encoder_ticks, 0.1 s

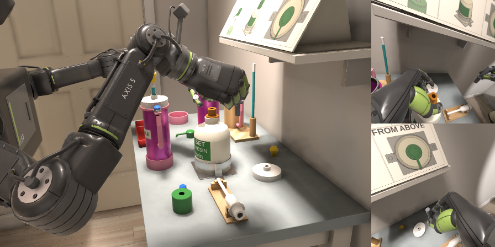R joints 79 48 -45 102 49 -84 99, 607 -236 265, 51 54 -67, 73 -69 0, 0, tips 15 36 124, 16 58 126, 7 45 63, -10 43 55, -22 42 51. L joints 95 28 -84 87 74 -40 88, 599 -56 204, 1 -80 -60, -100 -2 0, 30, tips 15 -16 124, 15 -78 125, 6 -44 74, -10 -40 66, -21 -39 60. Torso joints 240. Base. Camera 377 -855 446, 17 92 -34, 98 -20 -5
2948,2595,1532,3211,2610,1095,3176,0,15,36,124,16,58,126,7,45,63,-10,43,55,-22,42,51,3129,2362,1093,3043,2887,1595,3054,30,15,-16,124,15,-78,125,6,-44,74,-10,-40,66,-21,-39,60,240,0,0,2048

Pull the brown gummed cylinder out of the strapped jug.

2948,2594,1532,3211,2610,1095,3176,0,16,48,121,18,46,122,7,45,64,-10,44,55,-21,42,51,3123,2363,1094,3039,2895,1601,3038,30,15,-16,124,15,-78,125,6,-44,74,-10,-40,66,-21,-39,59,240,0,0,2048
